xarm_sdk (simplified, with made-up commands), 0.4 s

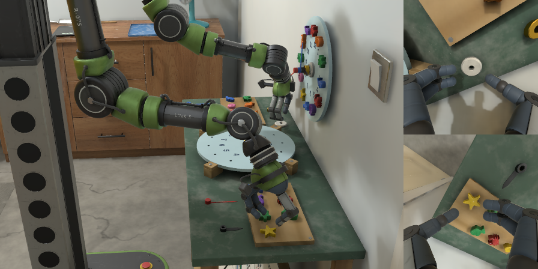R 489 -411 50, 5 -5 -100, -63 77 -7, 39, tips 0 -28 129, 12 27 130, -12 27 130. L 651 198 31, 3 -2 -100, 56 83 0, 47, tips 0 32 130, 12 -31 131, -12 -31 131. Base. Camera 277 -1315 728, 6 89 -44, 100 -7 -1
right.set_servo_cartesian([489.1, -410.7, 50.0, -176.0, 0.1, -140.7])
right.set_gripper_position(260)
right.move_thumb(0.0, -28.2, 129.3)
right.move_index(11.5, 27.5, 130.3)
right.move_middle(-11.5, 27.5, 130.3)
left.set_servo_cartesian([650.7, 198.0, 31.3, -179.9, 2.0, 145.6])
left.set_gripper_position(314)
left.move_thumb(0.0, 32.3, 129.8)
left.move_index(11.5, -31.3, 130.6)
left.move_middle(-11.5, -31.3, 130.6)
base.move(0.0, 0.0, 0.0)

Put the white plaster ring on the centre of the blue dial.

right.set_servo_cartesian([489.1, -410.4, 49.8, -176.0, 0.1, -140.7])
right.set_gripper_position(261)
right.move_thumb(0.0, -28.5, 129.4)
right.move_index(11.5, 27.6, 130.2)
right.move_middle(-11.5, 27.6, 130.2)
left.set_servo_cartesian([650.6, 198.8, 17.3, -179.9, 2.1, 145.6])
left.move_thumb(0.0, 32.6, 129.8)
left.move_index(11.5, -31.4, 130.5)
left.move_middle(-11.5, -31.4, 130.5)
